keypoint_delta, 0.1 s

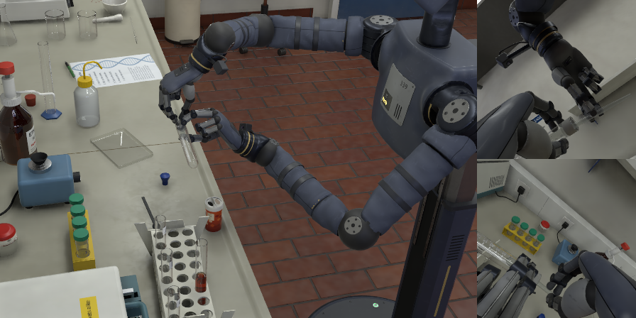R -109 876 1461, 0 100 0, -97 0 -23, 2, tips 15 36 124, 24 53 125, 7 52 125, -10 40 60, -21 40 55. L -89 875 1397, -96 14 -25, 14 99 1, 17, tips 16 -29 124, 24 -61 125, 7 -61 125, -10 -43 56, -22 -41 51. Camera 2054, 3 56 83, 100 -5 0

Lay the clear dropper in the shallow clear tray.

R494498524497499498505499500t501510497i499496498m499494497r500501497l500500498 L500500501498485499502514500t501484495i498508497m499506497r500500500l501500500
